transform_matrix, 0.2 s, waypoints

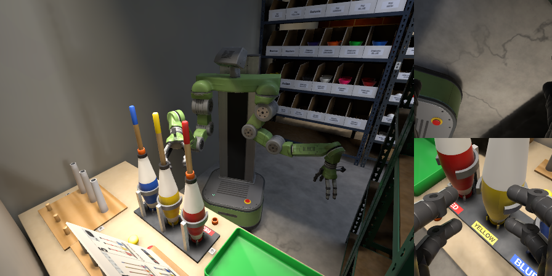R 616 -126 842, 80 35 -49, 40 -92 0, 46, tips 18 -31 147, 18 31 147, -18 31 147, -18 -31 146. L 187 561 513, 0 0 -100, 94 33 0, 126, tips 18 74 147, 18 -74 147, -18 -74 147, -18 74 147. Base. Camera 1274 258 1341, -84 -31 -45, -32 95 -5
right matrix: 0.451 0.402 0.797 0.616 0.195 -0.915 0.352 -0.126 0.871 -0.004 -0.491 0.842; gripper: 0.046; thumb: 0.018 -0.031 0.147; index: 0.018 0.031 0.147; middle: -0.018 0.031 0.147; ring: -0.018 -0.031 0.146
left matrix: -0.327 0.945 0.002 0.187 0.945 0.327 -0.003 0.561 -0.004 0.001 -1.000 0.513; gripper: 0.126; thumb: 0.018 0.074 0.147; index: 0.018 -0.074 0.147; middle: -0.018 -0.074 0.147; ring: -0.018 0.074 0.147
base: 0.000 0.000 0.000

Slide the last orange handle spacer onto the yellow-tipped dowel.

right matrix: 0.487 0.296 0.822 0.629 0.148 -0.955 0.257 -0.088 0.861 -0.004 -0.509 0.809
left matrix: -0.327 0.945 0.003 0.187 0.945 0.327 -0.003 0.561 -0.004 0.002 -1.000 0.513
